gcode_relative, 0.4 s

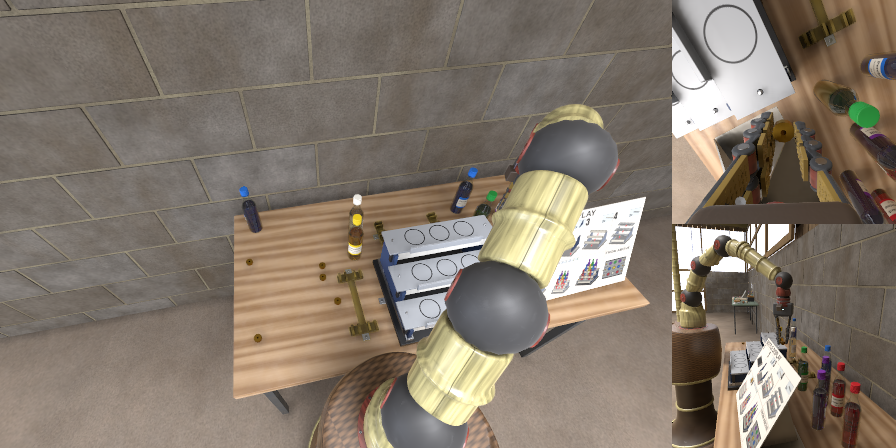R 342 -639 998, 1 -1 -100, 75 -66 1, 22. Base. Camera 42 145 1720, 55 -31 -77, -50 -87 0

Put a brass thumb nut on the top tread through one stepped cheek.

G91 G1 X0.1 Y34.8 Z16.7 A0.0 B0.3 C34.8 S12.1
